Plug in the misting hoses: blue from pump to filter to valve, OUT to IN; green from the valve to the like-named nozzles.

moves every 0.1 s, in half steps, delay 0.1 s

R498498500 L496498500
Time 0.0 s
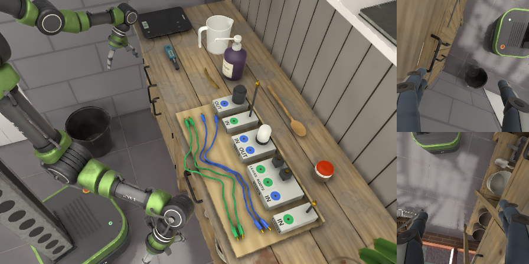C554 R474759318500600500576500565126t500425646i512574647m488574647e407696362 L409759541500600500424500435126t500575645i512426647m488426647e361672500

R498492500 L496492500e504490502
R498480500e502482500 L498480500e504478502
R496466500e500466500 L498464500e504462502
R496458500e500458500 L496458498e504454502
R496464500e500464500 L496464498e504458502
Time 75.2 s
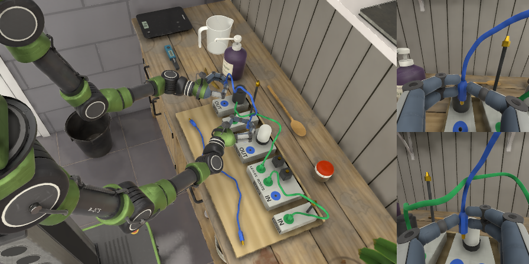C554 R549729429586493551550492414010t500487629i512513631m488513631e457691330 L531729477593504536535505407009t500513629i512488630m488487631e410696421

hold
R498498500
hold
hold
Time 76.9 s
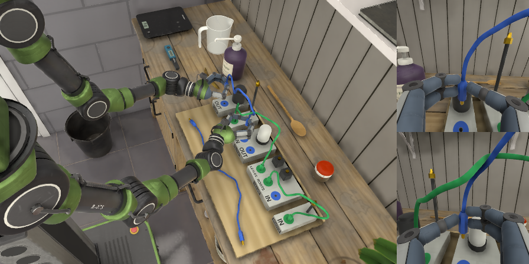C554 R549733430586493551551492414010t500486629i512513631m488513631e458693331 L531733477593504536535505407009t500513629i512488630m488487631e410699422

R500564498e508550508 L498564498e506554504
R500562498e506552506 L498560498e504556504
R498556498e504554504 L498556498e502556502
R498550496e500556500 L498550498e502556502
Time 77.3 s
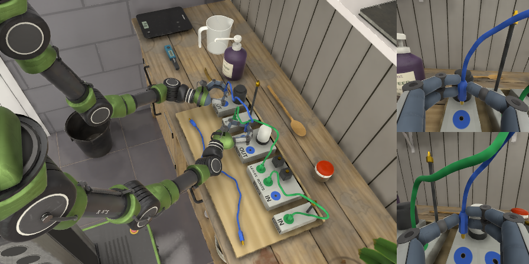C554 R549743431586493551550492414010t500486629i512513631m488513631e458702332 L531743477593504536535505407009t500513629i512488630m488487631e411708422

R498540496e496558494 L498540498e498556498
hold
hold
R498500498
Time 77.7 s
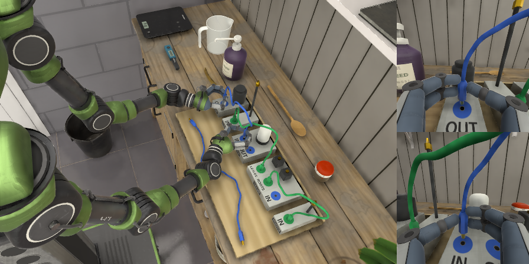C554 R549748430586493551550492414010t500486629i512513631m488513631e458709331 L531748477593504536535505407009t500513629i512488630m488487631e410715421

hold
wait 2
R500502500 L500502496
R500506500 L502506496
R500512500 L502510496
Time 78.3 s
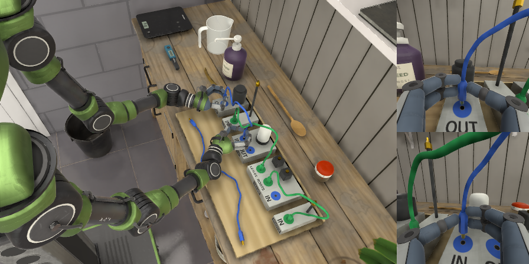C554 R549748431586493551550492414010t500486629i512513631m488513631e458709332 L531748477593504536535505407009t500513629i512488630m488487631e411715422

R500516498 L500512498
R498516498 L498514498
R498514498 L498512498
R498510498 L498510498
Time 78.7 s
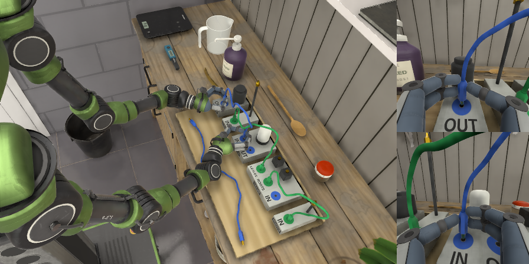C554 R549750431586493551550492414010t500486629i512513631m488513631e459708333 L532750477593504536535505407009t500513629i512488630m488487631e411714422

R498510498 L498510498
hold
hold
hold
